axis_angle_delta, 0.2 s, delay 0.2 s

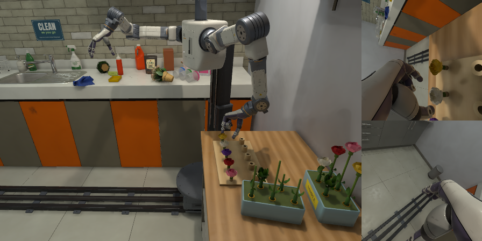R 617 -96 440, 0 0 -100, 100 0 0, 96, tips 15 -12 123, 21 106 124, 4 106 125, -13 107 122, -28 104 102. L 128 469 104, 45 13 -88, -25 97 2, 37, tips 15 -11 124, 15 -82 126, 7 -44 74, -10 -41 66, -21 -39 59. Camera 708 1281 670, -33 -83 -45, -92 38 -2

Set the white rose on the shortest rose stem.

right position: 0.0 0.0 0.0; rotation: -0.30 -0.01 -0.95 0.1
left position: 0.5 0.1 -0.7; rotation: -0.55 -0.30 0.78 1.7; thumb: 0.0 0.0 0.0; index: 0.0 0.0 0.0; middle: 0.0 0.0 0.0; little: 0.0 0.0 -0.1
